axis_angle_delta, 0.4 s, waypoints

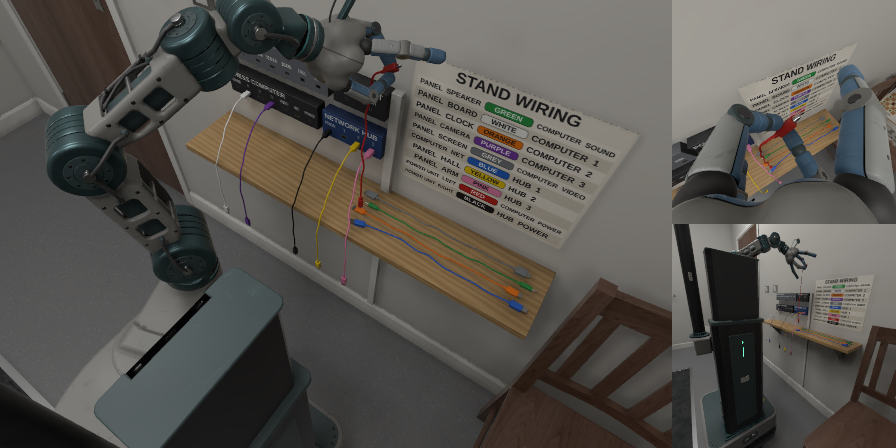R -96 -516 1256, -42 -73 -54, -42 68 -60, 6, tips 0 -15 153, 97 0 156, 0 10 152, -97 0 156. Base. Camera -399 66 1693, 35 -50 -80, -82 -58 0

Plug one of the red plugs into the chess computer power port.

position: 0.2 -1.2 0.4; rotation: -0.58 0.77 -0.26 0.6; gripper: 0.0; thumb: 0.0 1.6 -1.0; index: 0.0 0.0 0.0; middle: 0.0 -2.2 -1.5; ring: -0.1 0.0 0.0
base: 0.0 0.0 0.0
